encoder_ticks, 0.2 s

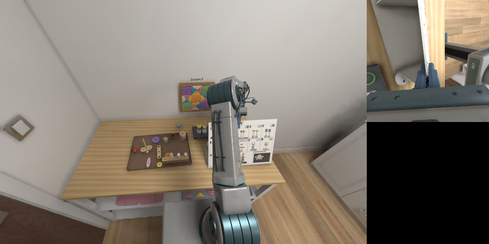R joints -1 51 -38 76 13 88 54, 525 -216 997, -51 -1 -86, -86 0 51, 3. Torso joints 547. Base. Camera 6 145 1562, 71 -5 -70, -7 -100 0
2034,2628,1614,2908,2193,3053,2662,3,547,0,0,2048

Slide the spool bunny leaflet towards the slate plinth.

2034,2627,1613,2912,2192,3051,2662,30,547,0,0,2048
